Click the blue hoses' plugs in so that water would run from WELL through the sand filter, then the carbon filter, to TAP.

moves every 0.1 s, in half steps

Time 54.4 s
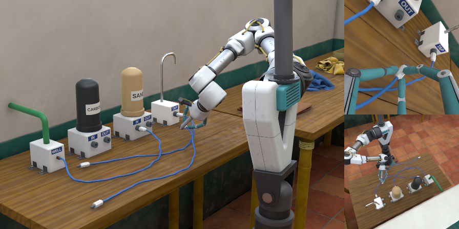C518 R512674742469564570567463564013t500486698i508505698m487508699e583581749

R438500494503450501500e565524511
R434502500504450503500t499514495i493495498m517483491e578538514
R427502510504452503500e582548514
R427504519504452503500t499515494i492495497m518482490e581556513
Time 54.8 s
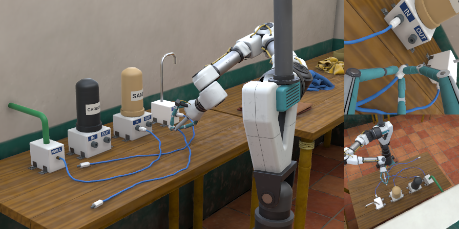C518 R498675742448563558545462581013t500486698i508505698m487507698e593585751

R430502524503462501500t499518493i489493495m520481489e557542508
R439500525503474501500t499520493i486492494m523479488
R453500518t499520492i485491493m524478486
Rt499514495i495496498m517483491
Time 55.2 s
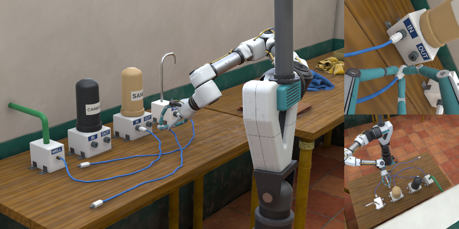C518 R488676746441562551533461586012t500486698i508505698m487507698e598590752

Rt499514495
Rt499515495i496497498m517482491
Rt499515495
hold
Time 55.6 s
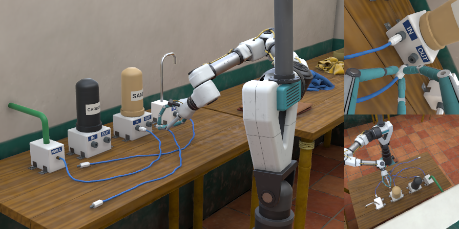C518 R487676746440562551533461586013t500486698i509505698m487507698e597590752

R499498498
R490498507504498503500
R480498514
R477498517504498503500
R479498517
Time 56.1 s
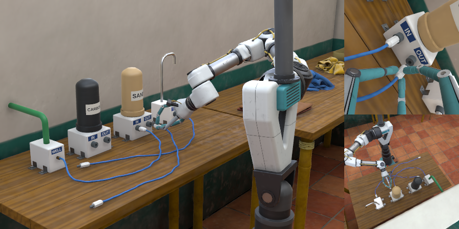C518 R485676748439560552533460586013t500486698i509505698m487507698e596590752

R482498513
R485496509
R486496509
R489496505
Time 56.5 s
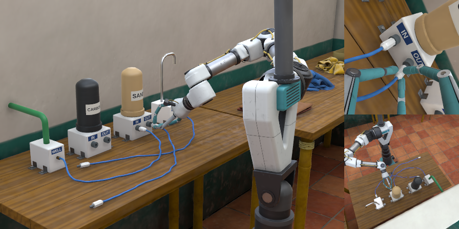C518 R482676750439560552533460586013t500486698i508505698m487507698e595590752

R492498506t499517494i493495498m520481489
Rt499519493i491494497m523480488
Rt499521492i489492496m526478486
R496498502t499521492m525479486
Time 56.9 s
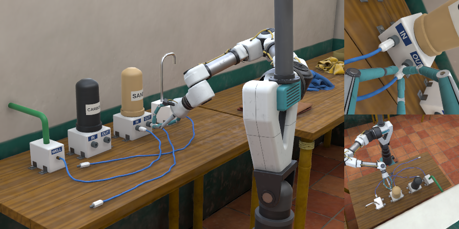C518 R481676751439560551533460586012t500486698i508504698m486506698e595590752

Rt499519493m524480487
Rt499519493
R496498502t499525489i485490493m531476482
R495500504t499527489i484489493m532475481
R493500508t499527489m533475481
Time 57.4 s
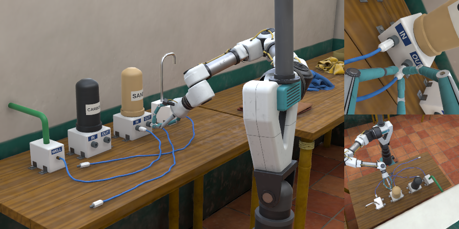C518 R481676751439560551533460586011t500487697i507504698m487506698e595590752

R491502509t499524491m530476483
R490502511t498524491i485489493
R488502512t498524490
R486502513t498525490m531477482
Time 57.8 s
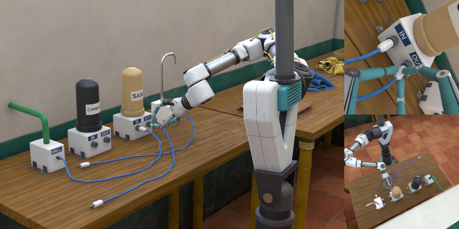C518 R481676751439560551533460586011t500486697i507504697m486506698e595590752

R485502516t498525490i487490494
Rt498525490
R487502515t500525491i475486487m533485485
hold
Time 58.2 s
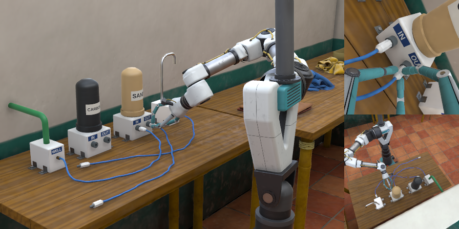C518 R480676752439560551532460586012t500486697i507503696m486505698e594590752

hold
hold
R494500505e497496499
R498500501t500524491i475486487m532483485
R501498497
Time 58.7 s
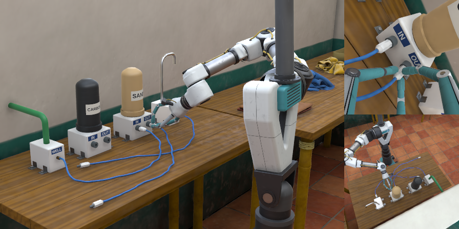C518 R480676752438560551532460586011t500486697i507503696m486506698e594590752

R505498496
hold
R503498496m532481484
hold
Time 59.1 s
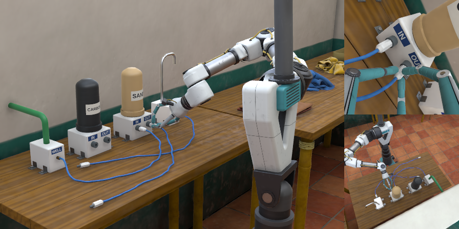C518 R480676752438560552533460586011t500486697i507504696m487507698e594590752

R501498497500500500500
Rt500516495i483491492m522485490
Ri484491493m521485490
Rt500508498i492496497m511492496
Rt500501500i499500500m501500500
R499498498t500500499i501501500m500501500
Rt500499500m499501500
